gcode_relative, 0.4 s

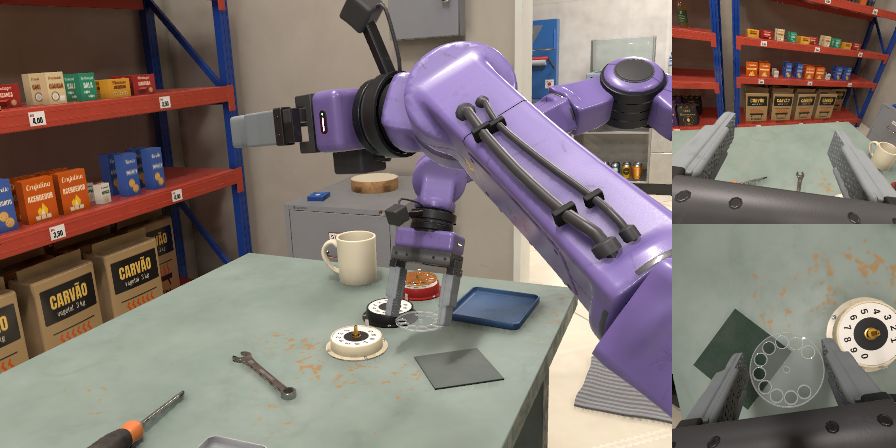R 559 9 72, 1 41 -91, 100 -2 0, 74. L 550 303 381, 97 -24 -10, -24 -97 -5, 94. Camera 169 807 444, 53 -81 -25, -84 -53 -6

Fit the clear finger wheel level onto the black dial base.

T1 G91 G1 X27.1 Y-26.2 Z8.3 A-0.4 B0.2 C-16.0 S63.8
